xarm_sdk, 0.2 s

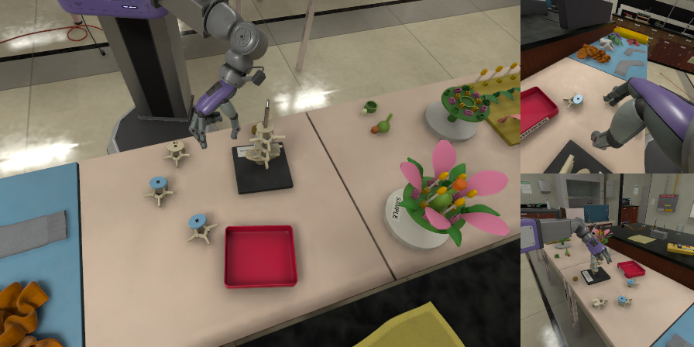R 580 407 971, 39 15 -91, 37 -93 0, 62, tips 15 9 122, 24 86 123, 6 86 123, -9 32 79, -18 32 70. Base. Camera 1023 482 1551, -51 4 -86, -1 100 6
arm.set_servo_cartesian([579.7, 406.6, 971.1, -180.0, -24.6, 21.5])
arm.set_gripper_position(565)
arm.move_thumb(15.0, 9.0, 122.2)
arm.move_index(23.7, 85.8, 123.0)
arm.move_middle(6.0, 86.0, 122.9)
arm.move_ring(-9.1, 31.8, 78.6)
arm.move_little(-18.1, 32.4, 69.9)
base.move(0.0, 0.0, 0.0)

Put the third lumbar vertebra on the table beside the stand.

arm.set_servo_cartesian([536.5, 442.6, 995.2, -179.7, -24.2, 16.9])
arm.set_gripper_position(567)
arm.move_thumb(15.1, 8.8, 122.2)
arm.move_index(23.7, 86.0, 123.0)
arm.move_middle(6.0, 85.6, 122.9)
arm.move_ring(-9.2, 31.6, 78.0)
arm.move_little(-17.9, 32.1, 70.2)
base.move(0.1, 0.0, 0.0)
